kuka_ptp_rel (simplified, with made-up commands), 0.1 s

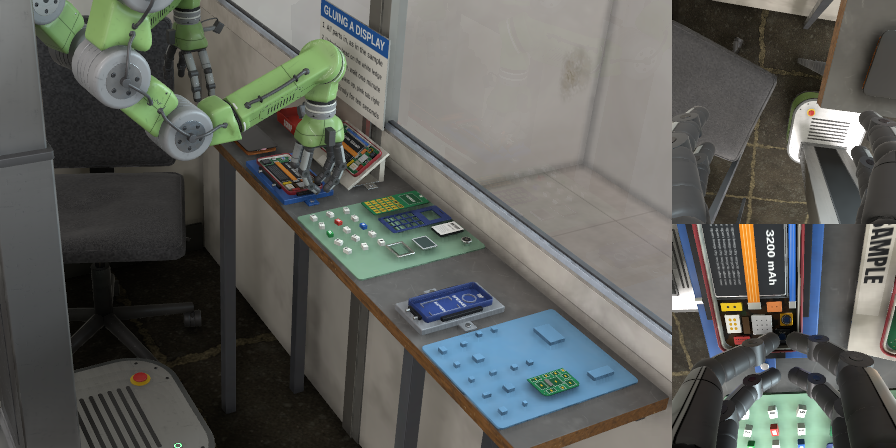R joints -6 -19 50 78 126 140 132, 444 -157 32, 0 0 -100, 100 0 0, 5, tips 18 -11 146, 18 10 146, -18 11 147, -18 -11 147. L joints 23 -40 66 87 63 -151 136, 352 314 78, 0 0 -100, 12 -99 0, 126, tips 18 74 147, 18 -74 147, -18 -74 147, -18 74 147. Torso joints 736. Base. Camera -406 -1742 961, 43 76 -49, 88 -47 5

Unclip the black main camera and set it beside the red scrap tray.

R: PTP_REL {A1 0.07, A2 0.08, A3 -0.33, A4 0.07, A5 0.24, A6 -0.33, A7 0.17}
R: GRIP(4.3)
R: SET_index({index_x 0.0, index_y -2.1, index_z -0.4})
R: SET_middle({middle_x 0.0, middle_y -1.6, middle_z -0.3})
R: SET_ring({ring_x 0.0, ring_y 1.6, ring_z -0.3})
L: PTP_REL {A1 -0.02, A2 0.05, A3 -0.01, A4 -0.05, A5 -0.01, A6 0.01, A7 0.01}
